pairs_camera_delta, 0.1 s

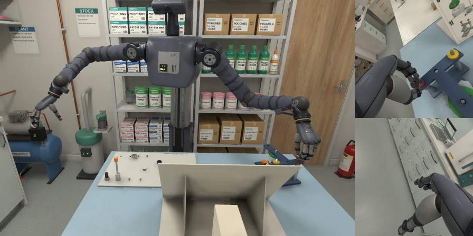R -679 19 1108, -1 93 36, -70 25 -67, 96, tips 15 -12 123, 21 106 124, 4 106 125, -13 107 122, -28 104 102. L 526 160 903, 0 92 38, -3 -38 92, 19, tips 16 -30 124, 23 -65 125, 6 -63 125, -10 -42 56, -22 -42 51. Base. Camera 615, 1 -93 -37

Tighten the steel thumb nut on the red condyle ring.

R: position x=-1 y=+1 z=+0 thumb thumb_x=+0 thumb_y=+0 thumb_z=+0 | L: position x=-1 y=+0 z=-1 rotation rx=-0.6 ry=+25.7 rz=+11.1 grip=-15 thumb thumb_x=+1 thumb_y=-19 thumb_z=-6 index index_x=-1 index_y=+9 index_z=-3 middle middle_x=+0 middle_y=+6 middle_z=-3 ring ring_x=+0 ring_y=+0 ring_z=+1 little little_x=+1 little_y=+1 little_z=+1 | base forward=+0 left=+0 turn_left=+0.0
